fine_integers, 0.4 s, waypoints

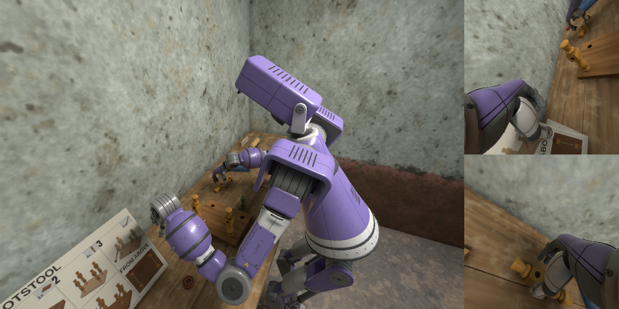R 525 -186 810, -2 -8 -100, 98 -20 0, 52, tips 15 13 125, 24 80 126, 6 80 125, -10 40 66. L 494 312 953, 21 23 -95, -74 68 0, 41, tips 15 -19 124, 23 -75 125, 7 -75 125, -10 -40 66. Base. Camera -19 666 1583, 41 -76 -50, -89 -45 -4
52479,-18613,81019,23894,19544,-1012,5187,1502,1308,12475,2417,7973,12607,593,8016,12546,-990,3977,6563,49421,31219,95344,-11434,26049,1809,4107,1532,-1876,12423,2349,-7468,12533,654,-7500,12522,-975,-4028,6620,0,0,0

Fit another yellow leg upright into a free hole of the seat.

52379,-18788,78361,23896,19542,-982,4039,1502,1908,12475,2417,7278,12608,593,7482,12546,-992,3976,6572,49403,31252,95416,-11452,26053,1865,4144,1544,-1854,12426,2348,-7413,12529,654,-7414,12490,-973,-4028,6630,-68,10,1
